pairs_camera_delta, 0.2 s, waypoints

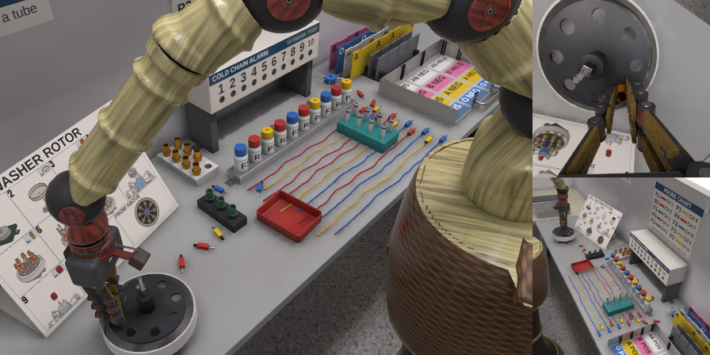R -274 238 906, 0 76 66, -21 64 -74, 15. Base. Camera 871, 0 -76 -65

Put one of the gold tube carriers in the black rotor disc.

position x=+0 y=+0 z=+0 grip=+15 | base forward=+0 left=+0 turn_left=+0.0
